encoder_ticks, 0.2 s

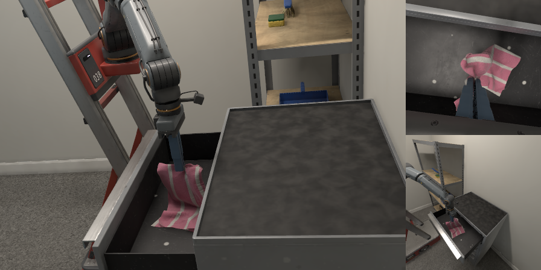R joints 62 54 67 0 58 -62, 378 -663 928, 1 -2 -100, 0 -100 2, 3. Torso joints 691. Camera 713 -1792 1570, -20 88 -43, 98 15 -14
2755,2664,2811,2047,2706,1345,3,691

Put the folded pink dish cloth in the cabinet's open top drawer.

2741,2642,2900,2053,2650,1356,0,691
